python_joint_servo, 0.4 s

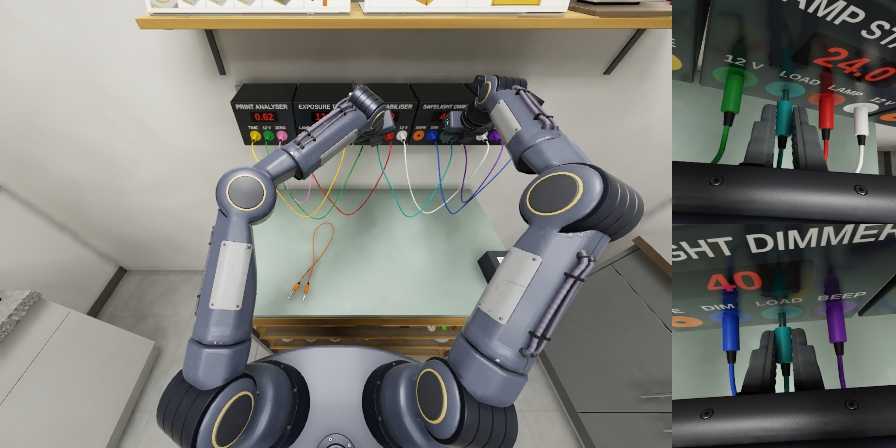R joints 9 37 6 47 -19 57 -7, 709 -356 372, 61 0 -79, 0 -100 0, 12. L joints -20 63 46 40 -74 59 59, 707 -126 375, 68 -27 -68, 0 -93 37, 12. Torso joints 570. Base. Head 0 50. Camera 49 -1 739, 64 0 -77, 0 -100 0
right.servo_j([0.149, 0.646, 0.104, 0.814, -0.332, 0.994, -0.127])
right.gripper.move(0.012)
left.servo_j([-0.353, 1.096, 0.800, 0.694, -1.298, 1.036, 1.028])
left.gripper.move(0.012)
torso.move(0.570)
base.move(0.000, 0.000, 0.000)
head.move(0.000, 0.871)

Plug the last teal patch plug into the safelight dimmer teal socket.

right.servo_j([0.137, 0.741, 0.104, 0.661, -0.331, 1.048, -0.144])
right.gripper.move(0.000)
left.servo_j([-0.392, 1.171, 0.804, 0.520, -1.284, 1.044, 0.923])
left.gripper.move(0.000)
